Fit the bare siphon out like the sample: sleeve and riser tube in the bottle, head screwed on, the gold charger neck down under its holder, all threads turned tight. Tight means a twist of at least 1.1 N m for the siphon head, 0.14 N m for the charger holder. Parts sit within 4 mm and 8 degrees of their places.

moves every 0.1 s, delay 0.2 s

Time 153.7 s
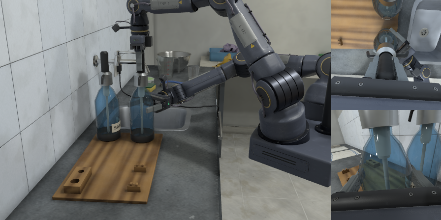C518 R470605572431503428428500569095e583572618 L474569576501600500527500596029e546504545

L501499500500562500500e494499491
L501499500500562500500
L501499500500561500500
L501499499501562500500
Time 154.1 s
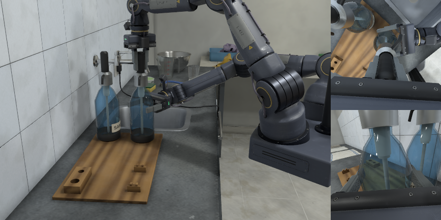C518 R470605572431503428428501569095e583572618 L474569576500600499592500540029e543503540

L501499499500562500500
L501499500500561500500e494500492
L501499500500562500500
L501499499500561500500
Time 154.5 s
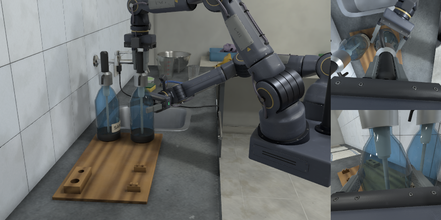C518 R470605572431502428428501569095e583572618 L474569576500600499583500444029e540502534

L501499499500563500500
L501499499500557500500
L501499500500537500500
L501499500500515500500
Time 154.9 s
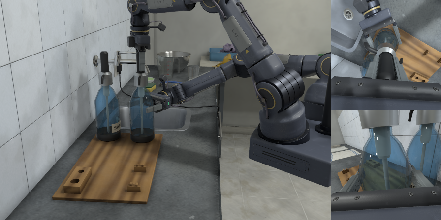C518 R470605572431502428428501569095e583572618 L475569576499600500509500400029e537501529

hold
hold
L501499500500499500513
hold
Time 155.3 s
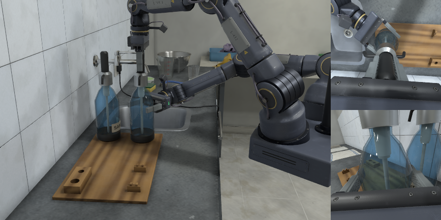C518 R470605572431502428428501569095e583572618 L475569576500600500486500401029e537502528

hold
hold
hold
hold
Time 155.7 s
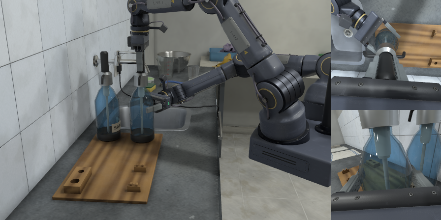C518 R470605572431502428428501569095e583572618 L474569576499600500487500401041e537502528

L502500500500496500500
L501499500500476500500e504501508
L501499500500453500500
L501499500500441500500
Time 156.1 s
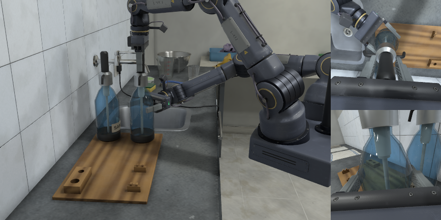C518 R470605572431502428428501569095e583572618 L474569576500600500501500400042e537502530

L501499499500438500500
L501499499500439500500
L501500500500438500500e506502514
L501500500500439500500
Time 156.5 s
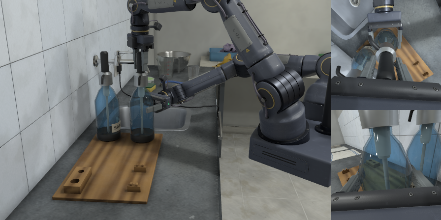C518 R470605572431502428428501569095e583572618 L474569576500600500577500436042e540501533

L501499500500437500500
L501499499500439500500
L502499500500439499500e506505515
L502499499500438499500
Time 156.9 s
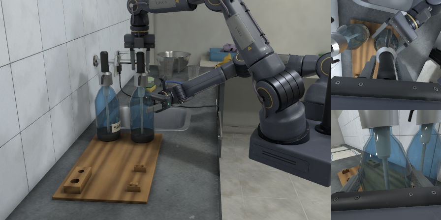C518 R470605572431502428428501569095e583572618 L474569576500600500598500520042e543502538

L501499500500438500500
L501500500500440500500
L501500500500438500500
L501500499500438500500e505507515
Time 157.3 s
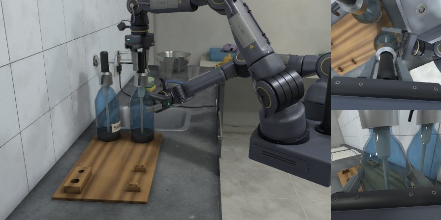C518 R470605572431502428428501569095e583572618 L474569576501600500546500589042e545503543

L501499499500437500500
L502499500500439499500
L501499500500438500500
L501500500500438500500
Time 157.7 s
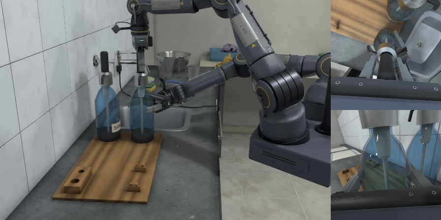C518 R470605572431502428428501569095e583572618 L475569576501600500460500592042e548506549

L501500499500442500479e504509514
L501499500500463500500
L501499500500486500500
hold
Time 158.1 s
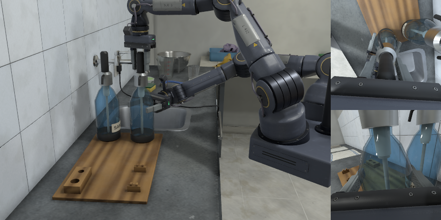C518 R470605572431502428428501569095e583572618 L475569576501600501408500539042e550508553

hold
hold
L501500499500504500500
L501500499500525500500
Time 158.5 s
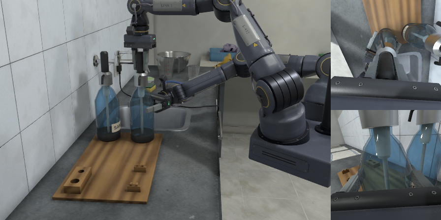C518 R470605572431502428428501569095e583572618 L475569576501600501407500537029e550508553

L501500499500548500500
L501500499500560500500
L501500499500562500500e494495490
L501500499500562500500
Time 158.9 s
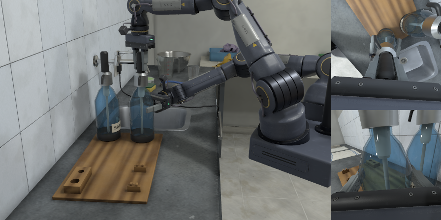C518 R470605572431502428428501569095e583572618 L475569576501600501433500574029e549507551

L500500500500562500500
L500500500500563500500
L500500500500562500500e494498490
L501500500501561500500
